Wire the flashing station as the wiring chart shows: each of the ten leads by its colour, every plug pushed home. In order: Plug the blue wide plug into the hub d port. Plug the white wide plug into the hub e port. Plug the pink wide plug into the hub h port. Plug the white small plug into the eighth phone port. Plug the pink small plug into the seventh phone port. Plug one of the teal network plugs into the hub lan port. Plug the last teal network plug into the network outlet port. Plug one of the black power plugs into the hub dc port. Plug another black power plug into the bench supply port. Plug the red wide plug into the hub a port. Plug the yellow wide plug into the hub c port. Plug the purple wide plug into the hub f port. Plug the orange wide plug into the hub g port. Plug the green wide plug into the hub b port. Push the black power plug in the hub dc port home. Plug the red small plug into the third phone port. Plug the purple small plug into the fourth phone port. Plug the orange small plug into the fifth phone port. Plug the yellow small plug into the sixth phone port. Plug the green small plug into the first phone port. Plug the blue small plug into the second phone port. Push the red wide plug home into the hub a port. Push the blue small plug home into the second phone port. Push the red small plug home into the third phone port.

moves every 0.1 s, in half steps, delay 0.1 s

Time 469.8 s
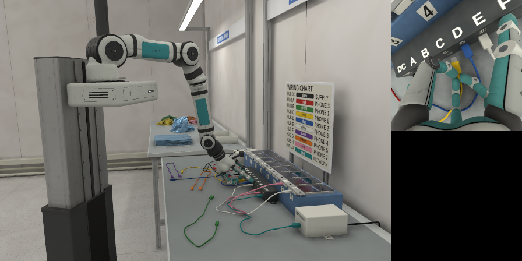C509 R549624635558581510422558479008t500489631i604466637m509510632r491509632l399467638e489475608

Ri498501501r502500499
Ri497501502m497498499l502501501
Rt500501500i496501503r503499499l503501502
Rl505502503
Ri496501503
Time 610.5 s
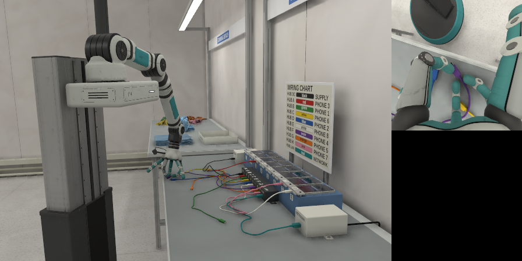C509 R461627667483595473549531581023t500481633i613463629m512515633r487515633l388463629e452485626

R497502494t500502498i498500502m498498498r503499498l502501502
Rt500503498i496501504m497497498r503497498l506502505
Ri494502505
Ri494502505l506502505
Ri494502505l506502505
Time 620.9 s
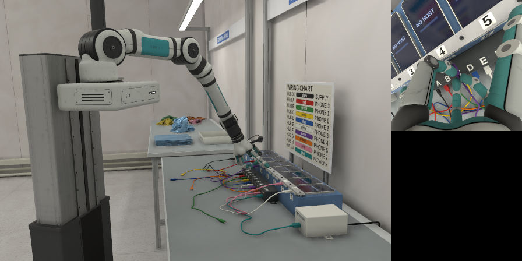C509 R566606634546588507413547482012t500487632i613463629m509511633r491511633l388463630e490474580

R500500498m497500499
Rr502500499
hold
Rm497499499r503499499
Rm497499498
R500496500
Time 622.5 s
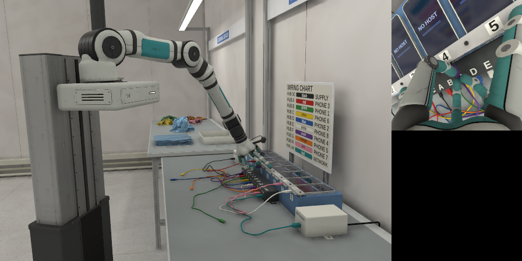C509 R569607635545589508413546483013t500487632i613463629m509512633r492512633l387463629e491477579

Rm495496496
hold
R502494500r505497496
R504492500500500498500t500500501
R506492499m495495496r505496496
R506492501502502498500
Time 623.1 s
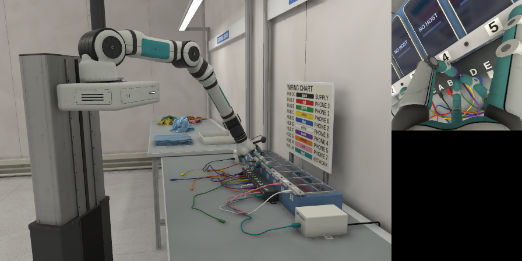C509 R569607635546589507413546482013t500487633i613463629m509512633r491512633l387463629e491477579

R506492501m495495495
R506492499502500498500m494494495
R506492499
Rt500500499r506495495
Rm494493494
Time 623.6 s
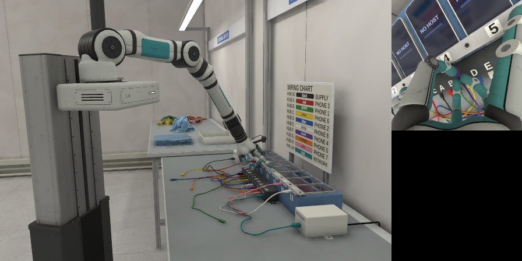C509 R569606635546588508413547483013t500487633i613463629m508513633r491512633l387463629e491477579

Rr507495495
Rm494492494
R506492501502502496500
R508492501r507495495
R508494501503500494500m493492494
R510494503503500494500
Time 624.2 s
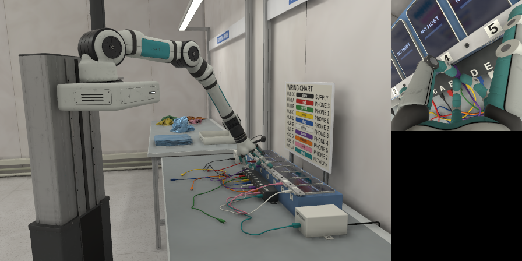C509 R570606635547588508414548484013t500487632i613463629m509512633r491511633l387463629e490477579

Rm493491493r507495494
hold
hold
Rm492491493r508495494
hold
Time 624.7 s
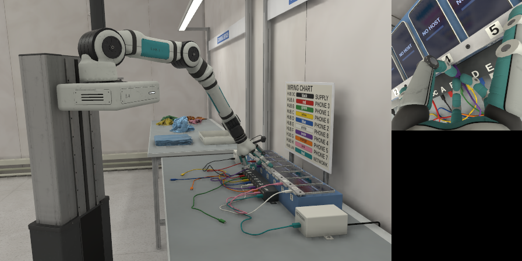C509 R570606635549587508415550485012t500487632i613463629m509512633r492511633l387463629e490478579

R506492499502500498500t500499500m493492493r507497494
R508492501501502494500
R510492501501504490500
R512492501503502490500m493493493
R514490503503500490500
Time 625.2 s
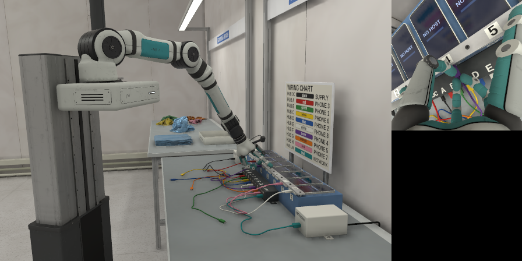C509 R571606635553584508417554487013t500486632i613463629m509512633r491512632l387463629e490478580

R517488504r507497494
R518488504502500496500
R520490502r506495494
R520492502m492489492
R520494502m492487492r507492494
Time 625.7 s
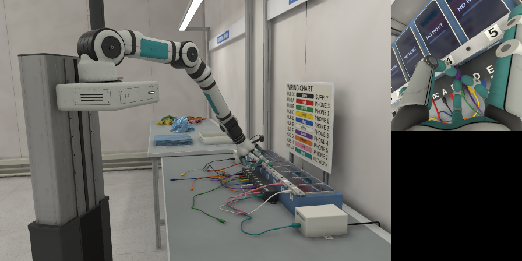C509 R571606635556583508418556487017t500486632i613463629m509516633r491515633l387463629e490478580

hold
R518494502m492486492r507491494
hold
Rm492485492r507490494
hold
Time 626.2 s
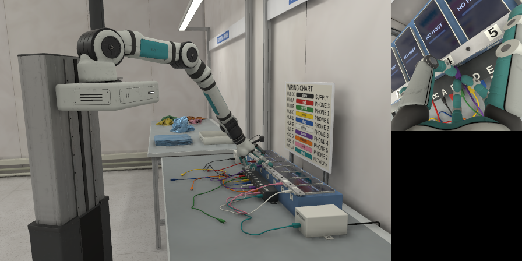C509 R571606635555583508418556487017t500486632i613463629m509515633r491514633l387463629e490478580

R518494502t500497500m494487492r505492494
R506494501t500493500m497490492r503496494
R496496498t500490501m500494493r500500495
R498494498t500492500m501497494r499503496
R500490498m502501496r498506498
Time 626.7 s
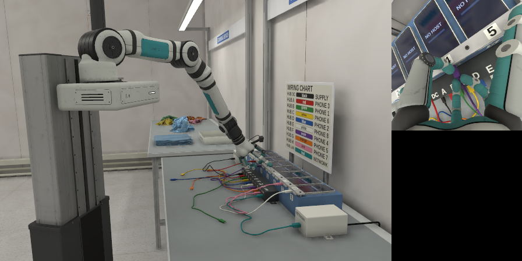C509 R571606635556582508419557487020t500477633i613463629m510511629r490513629l387463629e490477580

R500488498m502502498r497506500
R498486498m502504501r497505501
R496480496m503507504r497504503
R492474497m503507505r498502504
R485470495r498501503
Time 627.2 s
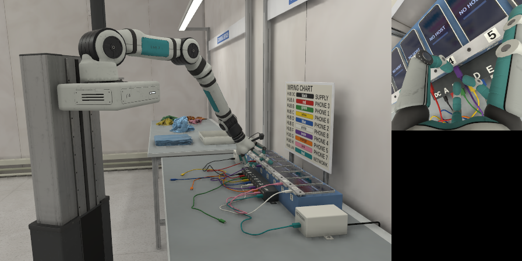C509 R571602635556582509419557487030t500475632i613463629m513516629r487519630l387463629e490474580

R478466496m501503503
R471466495
R471472495
R482484496
hold
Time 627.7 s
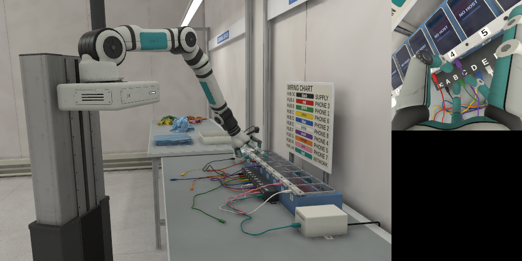C509 R565595634556582509419557487034t500475632i613463629m514520633r485520632l387463629e487464581

hold
hold
R475502494500506500500t500502501m499499500r501499501
R451508493500516500500t500502499m499498499r501499500l501500501
R431512495500534504500t500504498i498501502m498497498r502498499l503501503
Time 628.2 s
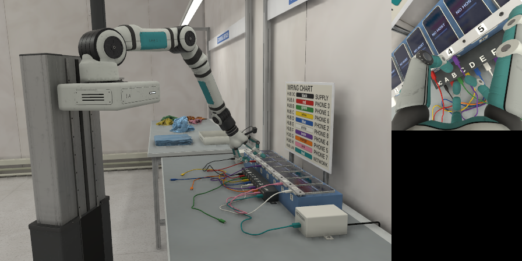C509 R560596634557582505418557492032t500476633i613464629m514519633r486519633l387463629e485463583

R419514494501550508500t500501500i499500500m500499500r501500500l500501500
R419516492501562510500i500500499l499500499
R423516491501566510500i501499499r500500501
R423516491503568510500l497499497
R423514491505570510500l497499497
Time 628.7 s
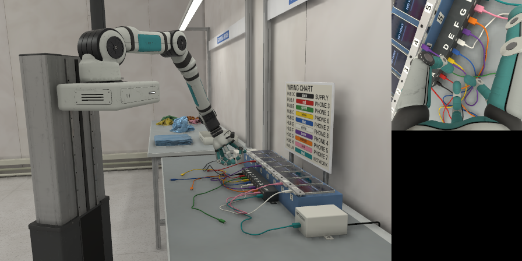C509 R541600632547586480421551535030t500477633i613463629m514518632r487519633l389464631e477466589

R425514491505568512500
R425514491507568509500
R425514491509568507500
R427514491509568507500
R427514491509568507500
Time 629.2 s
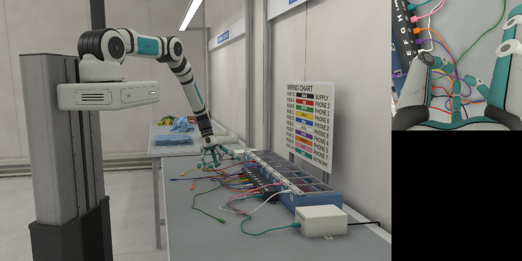C509 R519605630521591464457542580030t500477633i613463629m514518633r487519633l388464630e473471592

R427516491511568505500
R423518489510564503500
R421522490508556501500
R433524491506538501500
R451524491504520502500
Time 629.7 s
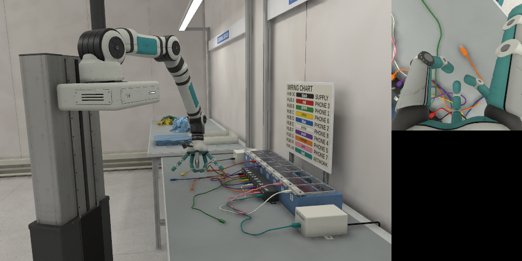C509 R498611628498594466508534594030t500477633i613463629m514518633r487519633l388464630e470470594

R473514493
hold
R498498498
hold
R500500496
R497514490500496500500
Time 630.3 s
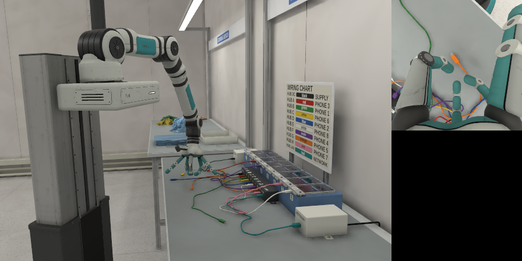C509 R493613627496595468512533594030t500477633i613463629m514518633r487519633l388464630e469470594

R494530480500492500500
R494538477500492500500
R496540478500492500500
R497532486
R497524492
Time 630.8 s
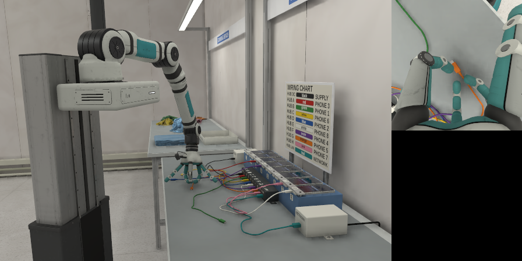C509 R492623622497594467506533594030t500477633i613463629m514518633r487519633l388464630e469476595

R500520496502498500500
R500520496
R500510498
R498504496
R498504496m499502501r499502501
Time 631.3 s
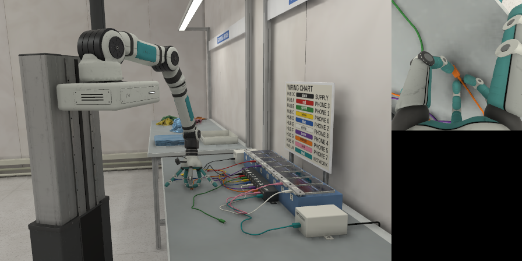C509 R492627622498595468505532595028t500477633i613463629m514517632r487517632l388464630e469480594

hold
Rt500502500m498501501r501500501l499499499
Rt500505500m497498501r503497501
R500502496t500508500m495495501r505495501
Rt500510500m493493500r507493500l499500499
Rt500502499m498499499r502499499l500501500
Rt500503498i496502503m497497498r503497498l504501503
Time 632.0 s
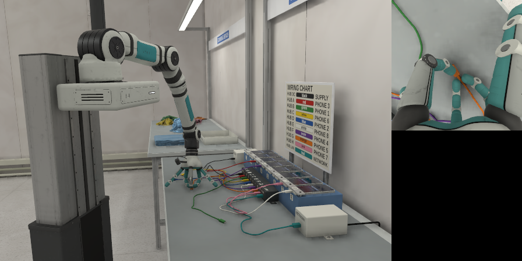C509 R492627622498595469505531595016t500485633i613463629m510513633r490513633l388463629e469480594

Rt500503498i494502506m497498498l506502505
Ri494502505l505502504
Rt500502499i494502505l503501502
R499502494i494502505r503498499l501500500
R499504494i494502505m497498498
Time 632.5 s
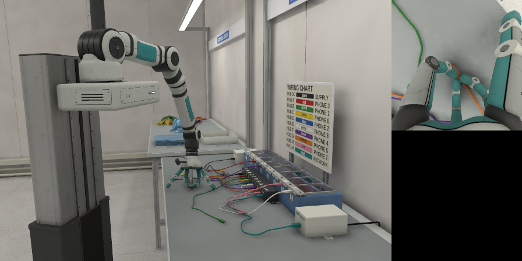C509 R492627622498595468505532595010t500489630i605466636m509511632r491511632l399468639e469480594

R497504494i494502504l498499498
R497504494i498501501
hold
Ri498501501
Ri496501502
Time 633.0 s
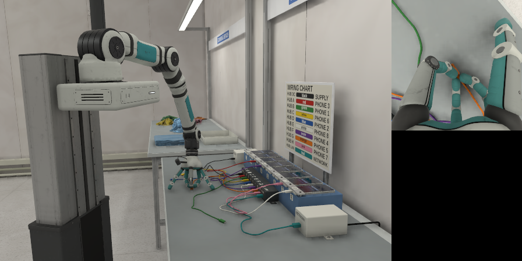C509 R492627623498595469505531595009t500489630i600468639m509509632r491510632l403468642e469481594

Ri495501503
Ri496501502
Ri497501502
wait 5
R497502492
R497494492
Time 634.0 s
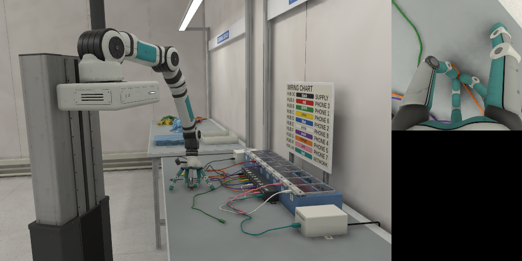C509 R492627623498595469505531595009t500489630i594469643m509509632r491510632l403468642e469481594

R497484492
R501466494498494500500
R505450493496488500500t500501500
R507434489494480499500
R509422487494476499500
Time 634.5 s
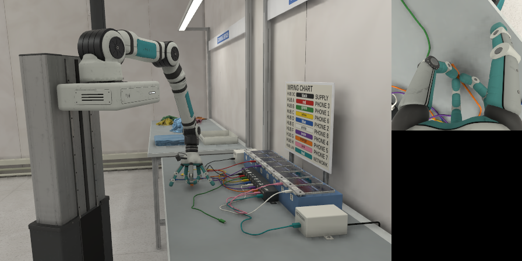C509 R493621621499594467501533594009t500489630i594469643m509510632r491510632l403468642e469474595

R507424487494478501500r503499498
R505440489494482501500
R503466494
hold
hold
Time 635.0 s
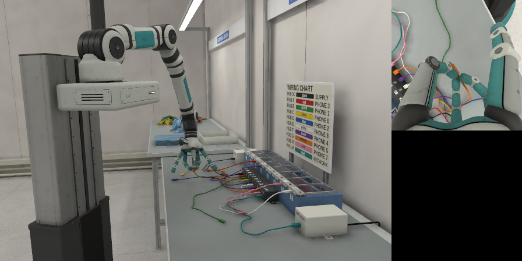C509 R495604619506593463485537592008t500490630i594469643m509510632r491510632l403468642e467459594

hold
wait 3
R500500498
hold
hold
hold
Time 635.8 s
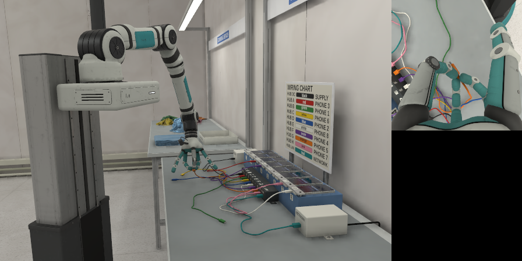C509 R495605619506593463485538591008t500490630i594469643m509510632r491510632l403468642e467459594

B502496500
B506485500
B512471500
B516461500
R501496490502498500500 B516460500
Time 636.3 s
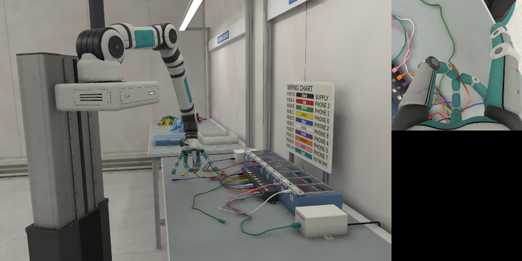C509 R496605610506593463485538591008t500490630i594469643m509510632r491510632l403468642e468459587

R502498498 B513468500
B507483500
hold
hold
hold
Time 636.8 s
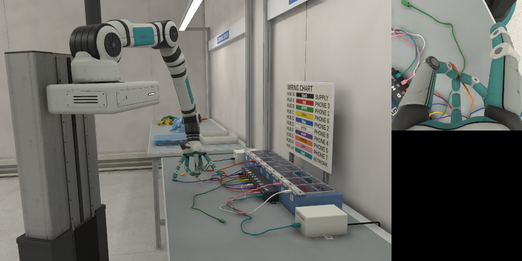C509 R498605597506593463484537591008t500490630i594469643m509510632r491510632l403468642e470460572

hold
hold
hold
hold
hold
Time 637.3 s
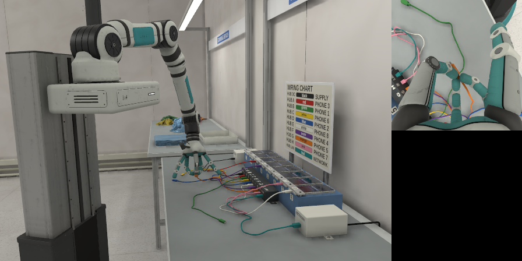C509 R498604597506593463484537591008t500490630i594469643m509510632r491510632l403468642e470459572

R506496497500490500500
R514494495500478500500
R520494494498468498500
R523492494498460498500
R528492495498454498500
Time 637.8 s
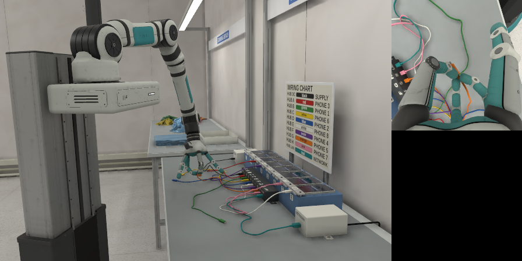C509 R502604597513592464467538586008t500490630i594469643m509510632r491510632l403468642e470458572

R529492493498454498500
R529492493498454498500
R530492495500454498500
R532492499500454496500
R536494500498454496500
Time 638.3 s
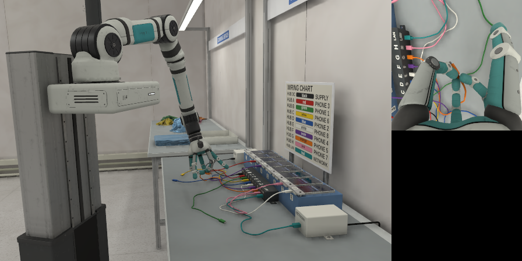C509 R512602596531591474431540560008t500490630i594469643m509510632r491510632l403468642e471453571

R539496504498454498500
R543496508500454498500
R545496510500454496500
R545498510500454496500
R550498513500454496500
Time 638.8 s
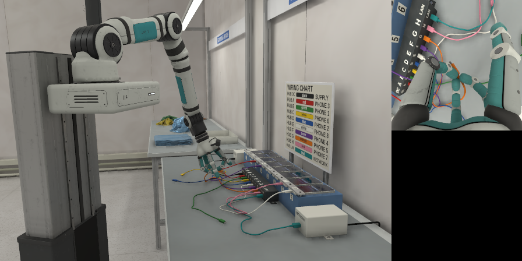C509 R523601599540590487414543527008t500490630i594469643m509510632r491510632l403468642e474453568

R558498516502454496500
R566500522502458498500
R575502523500466498500
R579502522500474496500
R578502520500480496500
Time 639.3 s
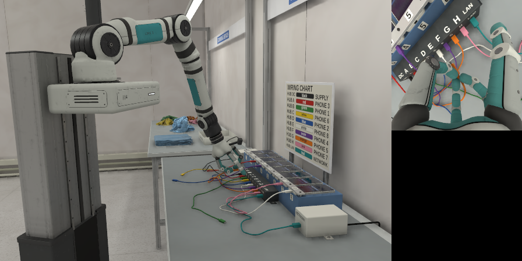C509 R544602606545589504411545490008t500490630i594469643m509510632r491510632l403468642e485457563

R576502517500486498500
R572502515500492500500
R559504512500496500500
R547504509
R539506508
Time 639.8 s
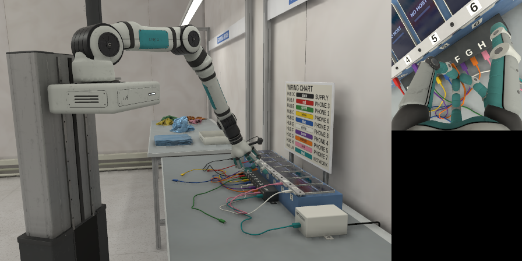C509 R561604610544589506412545483008t500490630i594469643m509510632r491510632l403468642e491466559

R535506507
R520502504
R504498500
hold
hold
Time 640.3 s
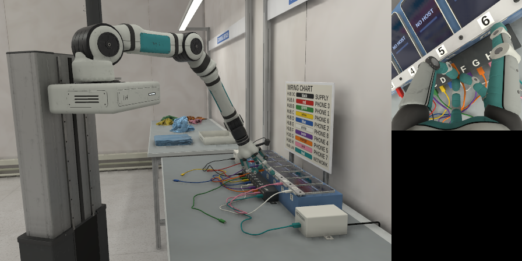C509 R568605611544589506412545483008t500490630i594469643m509510632r491510632l403468642e493472558

hold
hold
hold
R496496498
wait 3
R498498498t500500501i501500499m497499499r503499499l497499498
R498498498500498498500t500498502i509497494m498500500r502500500l490497492
R498498498t500497502i516495489m499501500r501501500l486496489
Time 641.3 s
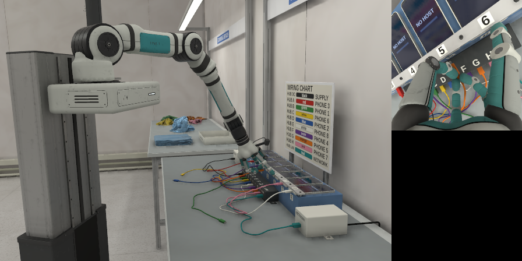C509 R568605611545589507413545483008t500490630i595469642m509510632r491510632l402468641e493472558

R498498500t500496502i518494487m499501500r501501500l486496489
hold
R498498498m498500500r502501500
R500500500l497499497
R504502500
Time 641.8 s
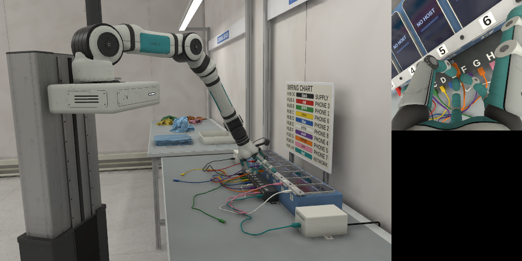C509 R568606612545589507413546482012t500486632i612464630m509511633r491511633l389464631e493473558

R504504500
R504502500502500498500m497500498r502501499l498499497
Rm497499498
R498498498
Rm497499498r503501499
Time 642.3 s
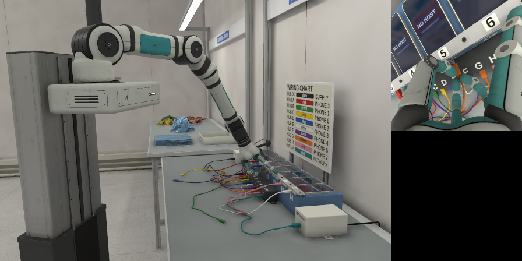C509 R570607612546589507413546483012t500486632i612464630m509512634r491511633l390464632e493475558

hold
R498496498500498500500l496499496
R498498498498496500500m496498497
R498498498496494500500r504500499
R498498500494490501500
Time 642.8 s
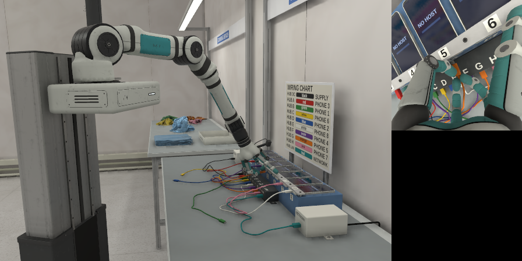C509 R570607612546589507414546480013t500486632i612464630m509512633r491511633l391465632e493475558

R500496500494488501500
R500498500494490501500
R500498500496492498500t500500501m496497497
R498496498498494498500
Rm495497496r504500498
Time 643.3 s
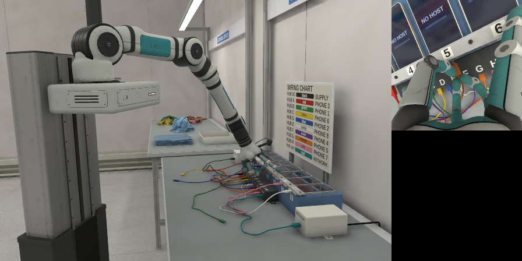C509 R570607613545589507416545470012t500486633i612464630m509512633r491511633l391465632e493477558

R498496498500500500500
Rr505500498
hold
Rt500501500
R498496498m495496496
R502496498
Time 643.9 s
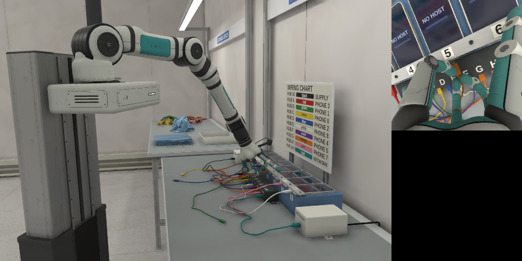C509 R571607613545589507416545470012t500486633i612464630m509512633r491511633l391465632e493476558

Rm494496495
R502498498
R504496500r506499498
R504496500t500499500
R504496498
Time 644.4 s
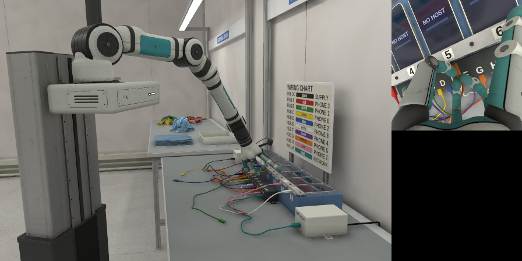C509 R571607613545589507416545469012t500487632i612464630m509512633r491511633l390465632e493477557

R502496498m494495494r506499497
hold
Rm494494494
hold
R504494500502502498500r507498497
Rm493494494
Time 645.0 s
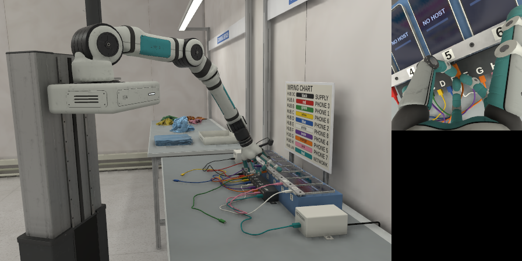C509 R572607613545589507416544469013t500487632i612464630m508512633r491512633l390465632e494478557

R506492499504502498500m493493493
R508492499506504495500r507498496
R508492499506506495500
R508490499506506495500m493492493r507497496
R510490501505506493500
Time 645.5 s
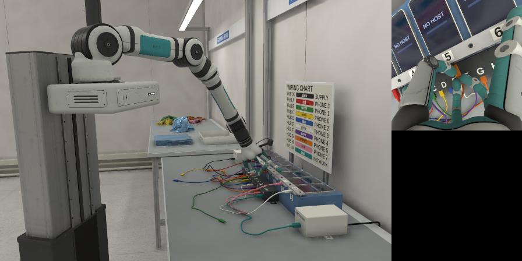C509 R572607613547588508416547474013t500487632i612464630m508513633r491512633l390465632e494477557

R510490501505506493500m493491492
Rr508496495
Rm493490492
hold
Rm493489491
Rt500499500m494490491r508497494
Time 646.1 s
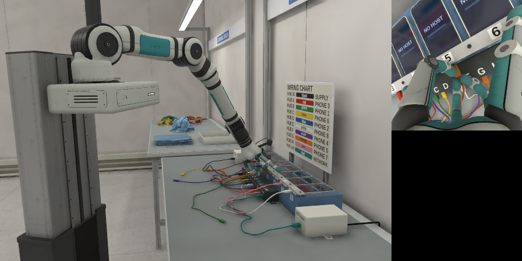C509 R573606613550586508416550479014t500486632i612464630m508513634r491512634l390465632e493477558

R510492501504504496500m495490491
R512492501505508493500t500499500
R512494499505510493500
R510492501507510491500
R514490503505506491500
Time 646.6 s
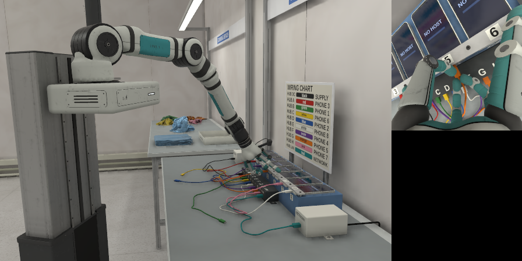C509 R574606612552585508417553484013t500485632i612464630m509512632r492512632l390465632e493477558

R518488502503502492500
R520490502r506497496
R520492502m493489493
R520494502r505495496
R520496502m493488493r505494496
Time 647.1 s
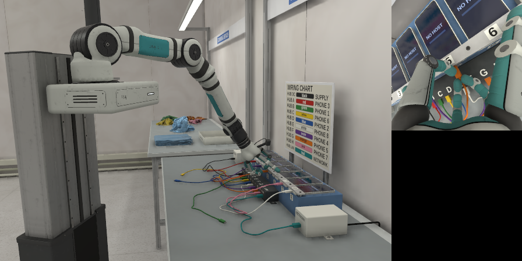C509 R574606613556582508419557488016t500485632i612464630m510514632r492514632l390465632e493478558

Rm493487493
hold
Rr505493497
Rm493486493
R518494500t500497500m494488494r503495497
